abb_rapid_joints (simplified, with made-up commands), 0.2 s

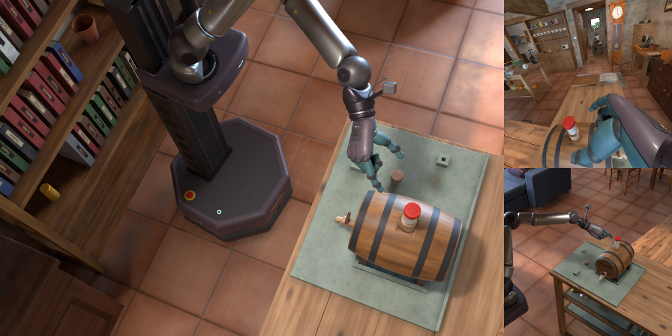R joints -39 50 -69 77 11 32 100, 737 -111 382, 72 -3 -69, -2 -100 3, 57, tips 15 -2 124, 15 96 125, 6 44 74, -10 40 66, -22 39 60. Torso joints 754. Base. Camera 892 -639 1547, -34 29 -90, 84 53 -14
MoveAbsJ [-38.5,49.8,-68.5,76.6,11.3,31.9,100.2], v10, fine, tool0;
g_MoveTo 57.3;
Set_thumb [14.6,-2.4,124.3];
Set_index [14.5,96.1,125.2];
Set_middle [6.5,43.6,74.0];
Set_ring [-9.7,40.0,66.1];
Set_little [-21.5,39.0,59.6];
Set_torso [753.6];
Set_base [0.0,0.0,0.0];

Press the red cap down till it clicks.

MoveAbsJ [-44.0,45.2,-72.2,82.6,9.3,31.5,99.1], v200, fine, tool0;
g_MoveTo 57.9;
Set_index [14.6,96.2,125.2];
Set_middle [6.5,43.6,74.1];
Set_ring [-9.8,39.9,66.1];
Set_little [-21.0,39.4,59.1];
